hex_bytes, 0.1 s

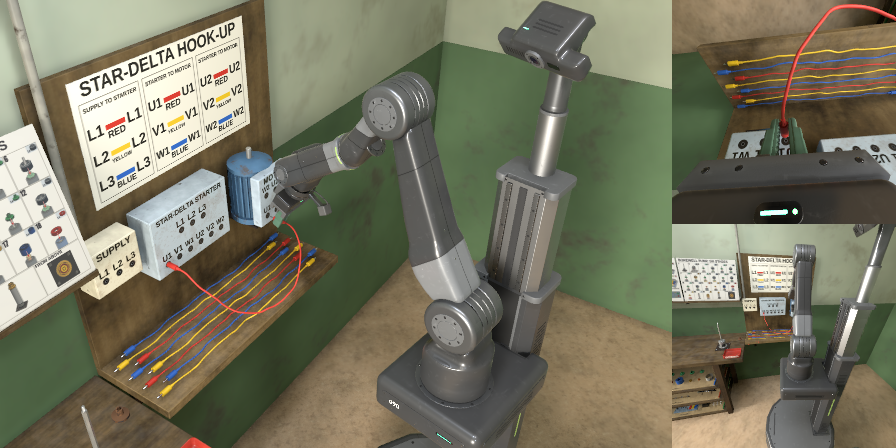R -138 936 1365, -39 89 26, -56 0 -83, 12. Base. Camera 1903, 0 57 82, 100 0 0

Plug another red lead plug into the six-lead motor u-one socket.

7D4800816800800800FFF800800800
